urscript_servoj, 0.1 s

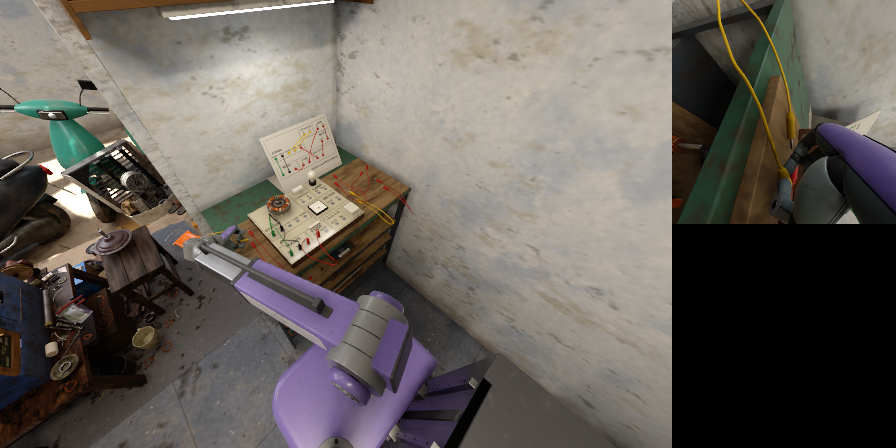R joints -17 75 192 -58 -79 47, 713 23 866, -30 -61 -73, 87 -49 5, 0, tips 17 39 103, 19 59 103, 7 32 75, -8 29 68, -16 31 59. Torso joints 697. Base. Head -42 50. Camera 14 120 1673, 48 -43 -76, -67 -74 0
servoj([-0.2967, 1.3018, 0.192, -1.0119, -1.3799, 0.8123])
rq_move(255)
set_thumb([0.017, 0.039, 0.103])
set_index([0.019, 0.059, 0.103])
set_middle([0.007, 0.032, 0.075])
set_ring([-0.008, 0.029, 0.068])
set_little([-0.016, 0.031, 0.059])
set_torso([0.697])
set_base([0.000, 0.000, 0.0000])
set_head([-0.7339, 0.8659])

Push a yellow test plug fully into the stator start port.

servoj([-0.2941, 1.3280, 0.183, -1.0091, -1.3774, 0.7943])
set_thumb([0.019, 0.050, 0.096])
set_index([0.021, 0.048, 0.097])
set_middle([0.007, 0.032, 0.072])
set_ring([-0.008, 0.029, 0.064])
set_little([-0.016, 0.031, 0.057])
set_base([0.000, 0.000, -0.0001])
